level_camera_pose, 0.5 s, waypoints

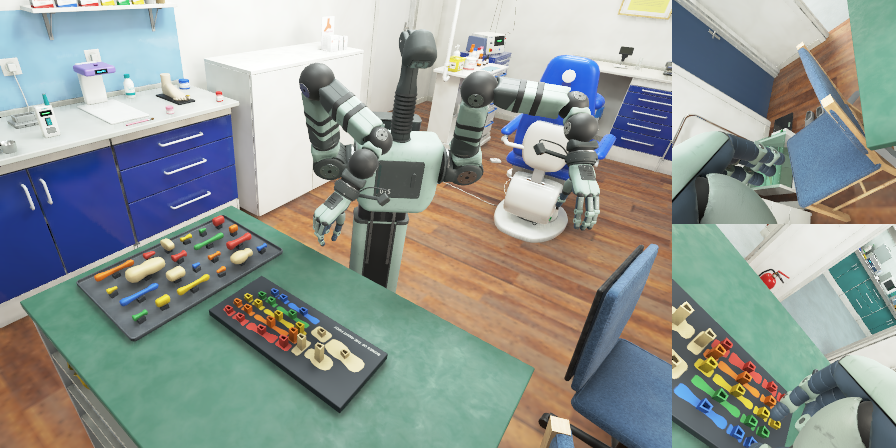R 11 575 826, -5 100 6, -76 0 -65, 12, tips 13 22 104, 13 56 105, 5 37 62, -9 34 55. L 578 478 836, 0 100 0, -1 0 100, 81, tips 13 10 103, 18 -89 104, 3 -89 105, -11 -90 102. Base. Camera 796, 3 54 84, 100 -5 0
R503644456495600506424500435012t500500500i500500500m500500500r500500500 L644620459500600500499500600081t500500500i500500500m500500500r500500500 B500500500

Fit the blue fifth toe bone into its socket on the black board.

R482659478498599512401500487013m500500501 L644619459500600500499500600081
